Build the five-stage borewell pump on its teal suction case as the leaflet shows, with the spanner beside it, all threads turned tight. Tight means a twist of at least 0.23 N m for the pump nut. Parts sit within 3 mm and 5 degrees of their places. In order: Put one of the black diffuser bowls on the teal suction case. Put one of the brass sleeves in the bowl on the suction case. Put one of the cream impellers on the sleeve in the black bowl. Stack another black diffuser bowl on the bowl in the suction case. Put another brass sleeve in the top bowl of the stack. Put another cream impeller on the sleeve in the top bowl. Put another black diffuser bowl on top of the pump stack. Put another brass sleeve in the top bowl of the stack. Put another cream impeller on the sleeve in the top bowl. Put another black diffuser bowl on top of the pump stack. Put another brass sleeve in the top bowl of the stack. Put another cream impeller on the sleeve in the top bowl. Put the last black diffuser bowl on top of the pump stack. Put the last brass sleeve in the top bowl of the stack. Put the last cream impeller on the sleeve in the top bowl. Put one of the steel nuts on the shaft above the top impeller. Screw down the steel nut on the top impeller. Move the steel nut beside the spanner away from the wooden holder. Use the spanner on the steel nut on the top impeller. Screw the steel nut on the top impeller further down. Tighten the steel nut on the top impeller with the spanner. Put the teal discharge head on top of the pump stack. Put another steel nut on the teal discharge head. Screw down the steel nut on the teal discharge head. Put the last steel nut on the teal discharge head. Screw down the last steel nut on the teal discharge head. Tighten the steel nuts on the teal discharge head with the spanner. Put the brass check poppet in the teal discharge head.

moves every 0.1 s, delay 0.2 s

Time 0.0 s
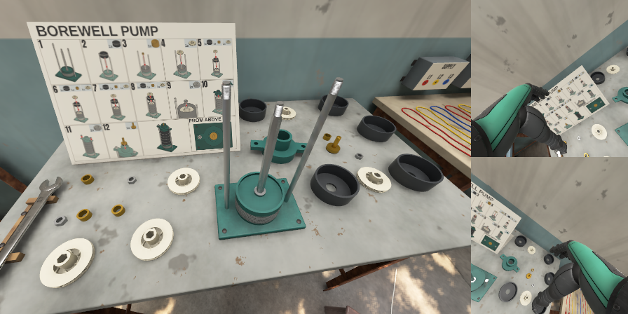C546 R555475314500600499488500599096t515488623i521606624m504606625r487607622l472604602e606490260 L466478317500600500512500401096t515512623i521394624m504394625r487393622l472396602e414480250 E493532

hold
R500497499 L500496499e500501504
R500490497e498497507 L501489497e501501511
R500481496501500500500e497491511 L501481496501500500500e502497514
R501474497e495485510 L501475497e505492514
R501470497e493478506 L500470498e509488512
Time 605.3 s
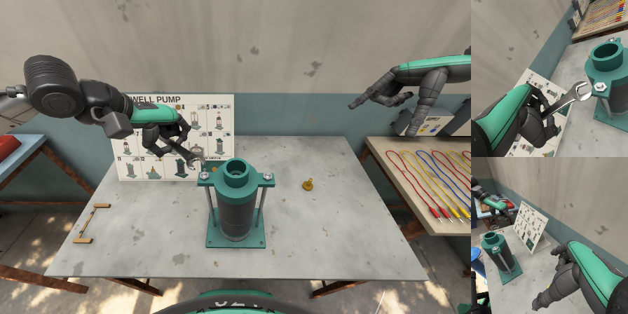C547 R574553326455584469442500582070t515488623i516601625m507544574r490541566l479539560e620563255 L466574324505600505436507424005t517468606i518440608m506455562r490457556l478458551e381550257 E500545

hold
hold
hold
hold
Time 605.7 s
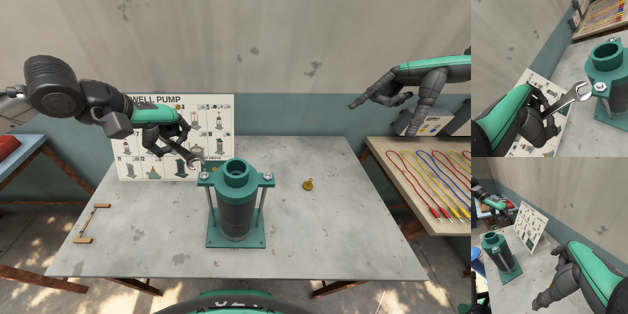C547 R574553326455584469442500582070t515488623i516601625m507544574r490541566l479539560e620563255 L466574324505600505436507424005t517468606i518440608m506455562r490457556l478458551e381550257 E500545

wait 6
L501501499500500501500
L502503498501500502500
L503504498502500502500
L503503498502500502500
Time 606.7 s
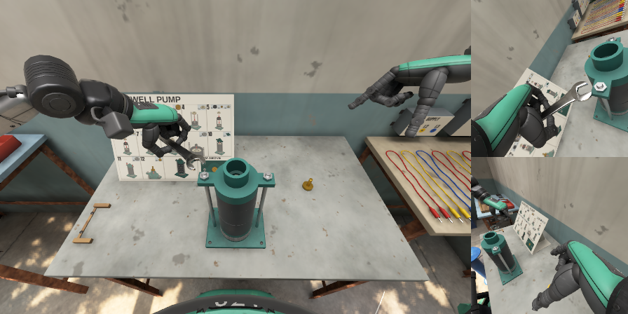C547 R574553326455584469442500582070t515488623i516601625m507544574r490541566l479539560e620563255 L466574324504600505436507424005t517468606i518440608m506455562r490457556l478458551e381550257 E500545

L502502497
L502501496
L502500496
L502500497
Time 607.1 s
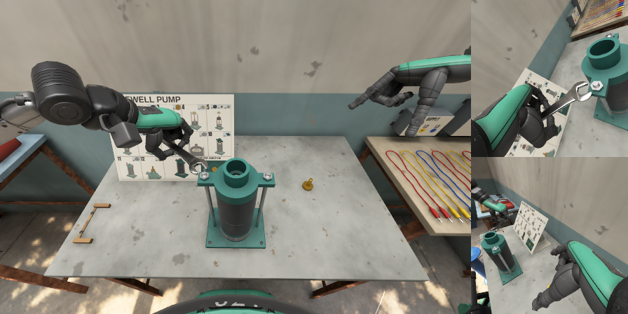C547 R574553326455584469442500582070t515488623i516601625m507544574r490541566l479539560e620563255 L467576323502600507436507424005t517468606i518440608m506455562r490457556l478458551e381551257 E500545

L502500497t500494497i502509495
L502500497
L503499496
L503499496
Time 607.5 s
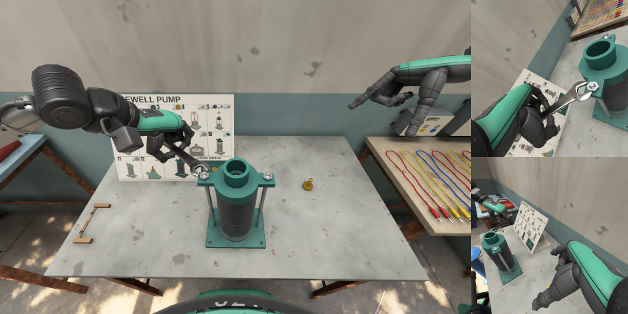C547 R574553326455584469442500582070t515488623i516601625m507544574r490541566l479539560e620563255 L468576322502600507436507424005t517468606i518440607m506455562r490457556l478458551e381551257 E500545

L500499500
hold
hold
hold
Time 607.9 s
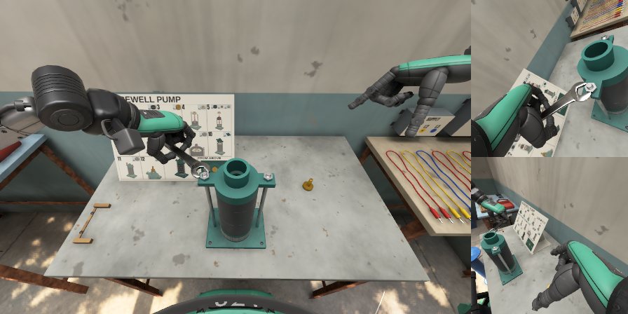C547 R574553326455584469442500582070t515488623i516601625m507544574r490541566l479539560e620563254 L469576321502600507436507424005t517467606i518440607m506455562r490457556l478458551e382551257 E500545

hold
hold
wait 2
L501499501500502500500
L503499503500503500500
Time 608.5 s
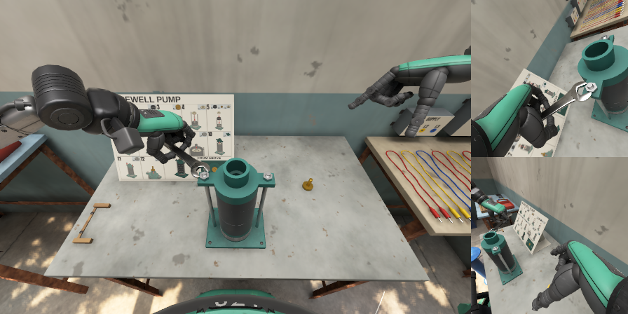C547 R574553326455584469442500582070t515488623i516601625m507544574r490541566l479539560e620563255 L468576321502600507436507424005t517468606i519440607m506455562r490457556l478458551e381551257 E500545

L504499504500503500500
L504499504500503500500
L504499504500504500500
L504499504501504500500
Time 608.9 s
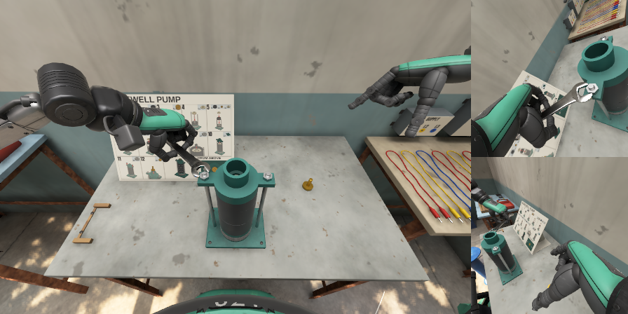C547 R574553326455584469442500582070t515488623i516601625m507544574r490541566l479539560e620563255 L470576323502600507432506427005t517468606i519440607m506455562r490457556l478458551e382552259 E500545

L504500503501505500500
L504500503500505500500
L505499503500506500500
L505499503500506500500
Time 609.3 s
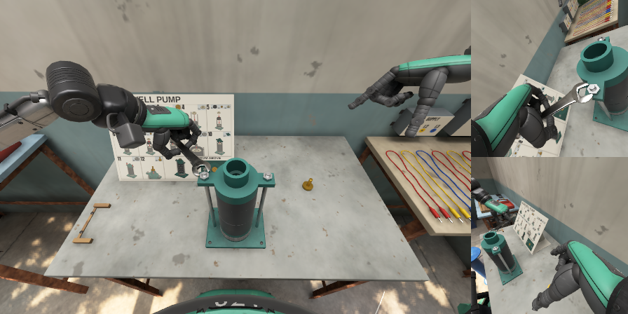C547 R574553326455584469442500582070t515488623i516601625m507544574r490541566l479539560e620563255 L471576324502600507428507431005t517468606i519440607m506455562r490457556l478458551e384554261 E500545

L505499502500506500500
L504500502500505500500
L504499503500506500500
L505499503500506500500
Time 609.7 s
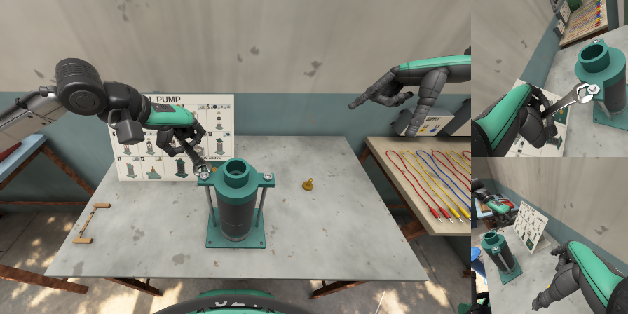C547 R574553326455584469442500582070t515488623i516601625m507544574r490541566l479539560e620563255 L473576325503600507423507437005t517468606i519440607m506455562r490457556l478458551e385555263 E500545

L505499502500506500500t502493497
L505500501500506499500
L505500500500506500500
L505499499500506500500
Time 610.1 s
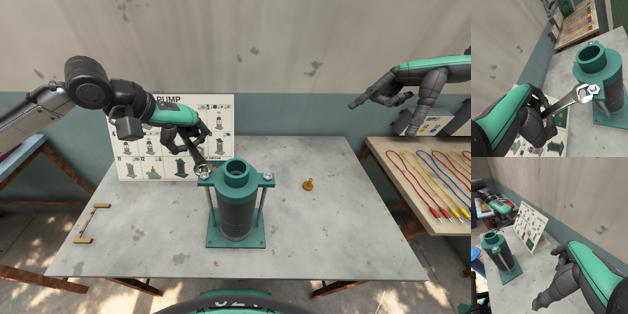C547 R574553326455584469442500582070t515488623i516601625m507544574r490541566l479539560e620563255 L475576326504600507417507444005t517468606i519440607m506455562r490457556l478458551e387556266 E500545

L505499499500507500500
L505499499500507500500
L505499498500507500500
L505499497500506500500
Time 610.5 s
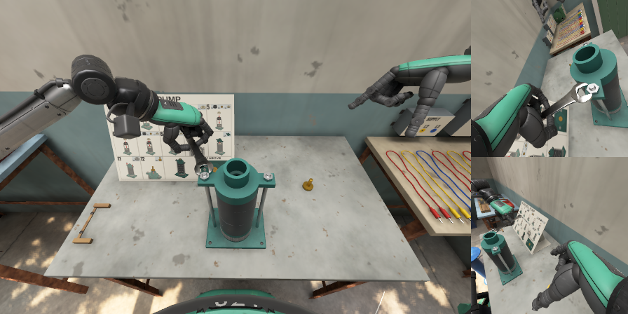C547 R574553326455584469442500582070t515488623i516601625m507544574r490541566l479539560e620563254 L477576327504600506413507451005t517468607i519440607m506455562r490457556l478458551e388557267 E500545

L505499498500506500500
L505499499500507500500
L505499499500507500500
L505499499500506500500
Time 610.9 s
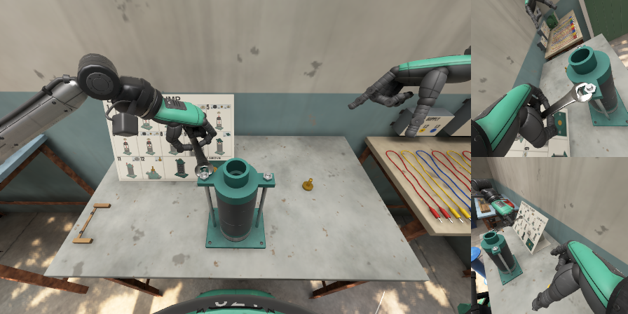C547 R574553326455584469442500582070t515488623i516601625m507544574r490541566l479539560e620563255 L479576327505600506408506461005t517468607i519440607m506455562r490457556l478458551e390558270 E500545

L505499499500506500500
L504499499500506500500
L503499499
hold
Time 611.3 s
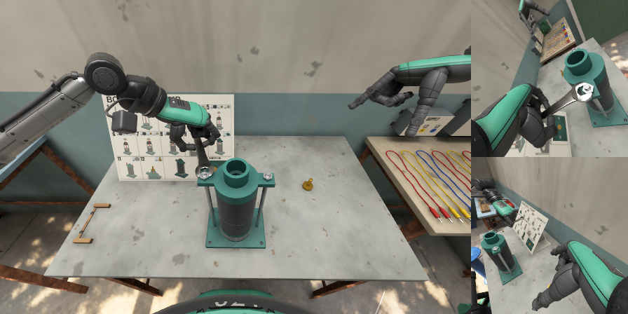C547 R574553326455584469442500582070t515488623i516601625m507544574r490541566l479539560e620563255 L480576327505600505405506468005t518468607i519440607m506455562r490457556l478458551e392558271 E500545

L501499498
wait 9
Li501508496
hold
hold
hold
hold
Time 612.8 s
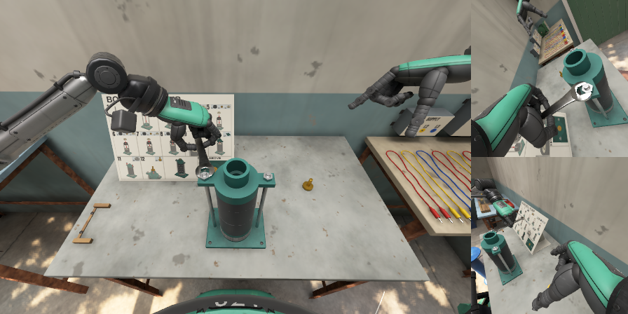C547 R574553326455584469442500582070t515488623i516601625m507544574r490541566l479539560e620563255 L481576326505600505405506470005t518468607i518440608m506455562r490457556l478458551e393559272 E500545

hold
hold
L502499499500502499500
L503499499500503499500
L503499499
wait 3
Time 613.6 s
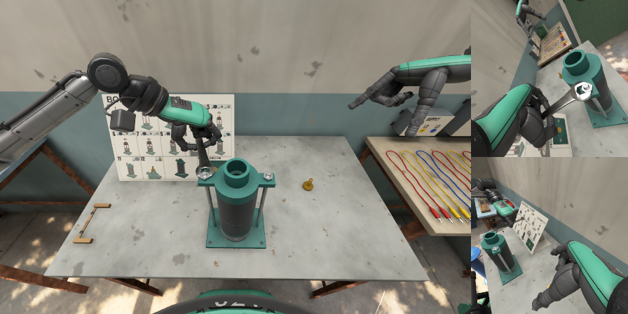C547 R574553326455584469442500582070t515488623i516601625m507544574r490541566l479539560e620563255 L481576326506600505404507473005t518468607i518440608m506455562r490457556l478458551e393559272 E500545

L503499499501501500500
hold
L503499499500501500500
L503499499
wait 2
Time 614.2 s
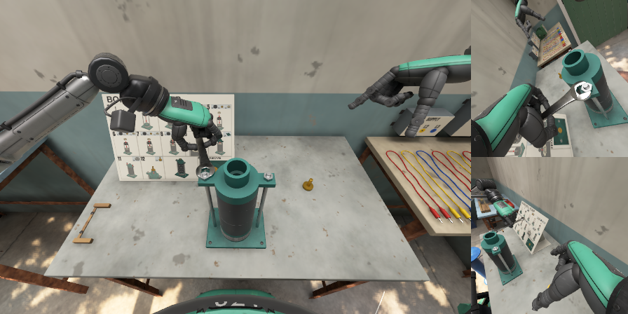C547 R574553326455584469442500582070t515488623i516601625m507544574r490541566l479539560e620563255 L481576327506600505404507474005t518468607i518441608m506455562r490457556l478458551e394559272 E500545

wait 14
L501499498500498500500
L499499498500496500500
L498499498500494501500
L497499498500494501500
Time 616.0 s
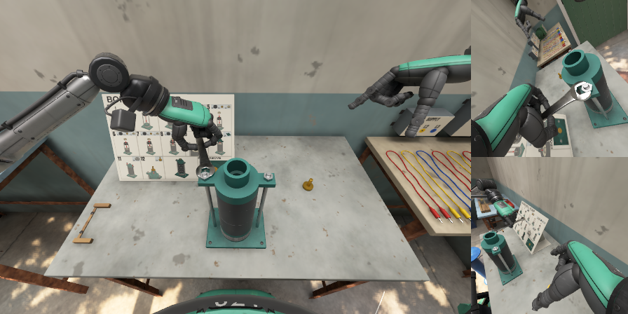C547 R574553326455584469442500582070t515488623i516601625m507544574r490541566l479539560e620563255 L481576327506600505404507473005t518468607i518441608m506455562r490457556l478458551e393559272 E500545

L497498499500495500500
L497498500
L498499502
L499499504
